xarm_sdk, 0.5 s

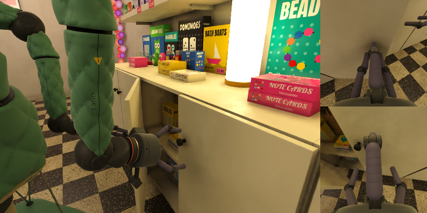R 239 -550 191, 76 -53 -37, -34 -82 46, 102. L 330 -330 156, 30 -91 -28, -78 -41 48, 27. Camera -205 -653 490, 89 29 -34, 30 -95 -4
right.set_servo_cartesian([239.1, -550.3, 191.4, 128.9, -53.7, 22.3])
right.set_gripper_position(850)
left.set_servo_cartesian([329.6, -329.7, 155.7, 120.2, -56.5, -7.4])
left.set_gripper_position(222)

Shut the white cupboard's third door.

right.set_servo_cartesian([238.5, -550.9, 191.5, 128.8, -53.7, 22.3])
left.set_servo_cartesian([381.5, -442.5, 152.9, 119.8, -56.1, 12.6])
left.set_gripper_position(0)
